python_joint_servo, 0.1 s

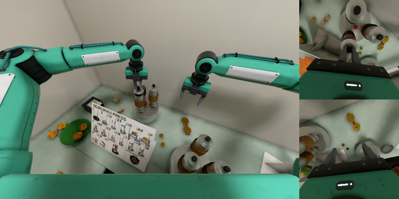R joints 101 51 -96 118 98 -89 98, 499 -218 323, -1 0 -100, -52 -86 0, 83. L joints 100 26 -94 96 99 -89 68, 585 64 338, 0 0 -100, -3 -100 0, 16. Torso joints 708. Base. Head 0 47. Camera 136 -1 718, 68 0 -73, 0 -100 0
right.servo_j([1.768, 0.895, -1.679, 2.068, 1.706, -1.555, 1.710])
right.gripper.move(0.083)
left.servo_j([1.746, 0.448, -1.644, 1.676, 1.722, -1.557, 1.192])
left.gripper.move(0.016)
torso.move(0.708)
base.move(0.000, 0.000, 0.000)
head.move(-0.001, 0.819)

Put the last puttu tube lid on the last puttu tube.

left.servo_j([1.732, 0.455, -1.647, 1.683, 1.711, -1.544, 1.192])
left.gripper.move(0.000)
